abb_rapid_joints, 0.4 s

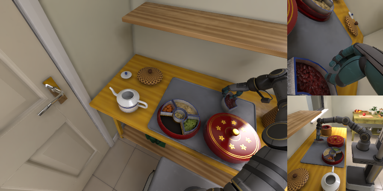R joints 28 60 36 47 7 79 -104, 601 -22 891, 13 0 -99, -2 100 0, 16, tips 12 25 104, 18 53 105, 3 53 105. Torso joints 473. Base. Camera 8 193 1439, 56 28 -78, 45 -89 0
MoveAbsJ [28.4,59.8,35.9,46.8,7.4,78.6,-103.7], vmax, fine, tool0;
g_MoveTo 16.3;
Set_thumb [12.4,24.6,104.0];
Set_index [17.9,53.5,105.0];
Set_middle [3.5,53.5,105.5];
Set_torso [472.9];
Set_base [0.0,0.0,0.0];

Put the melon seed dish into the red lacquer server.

MoveAbsJ [27.9,60.0,36.1,47.5,7.5,77.4,-103.9], vmax, fine, tool0;
g_MoveTo 16.5;
Set_thumb [12.4,24.4,104.0];
Set_index [18.0,53.5,105.0];
Set_middle [3.5,53.4,105.5];
Set_base [0.0,-0.1,0.0];
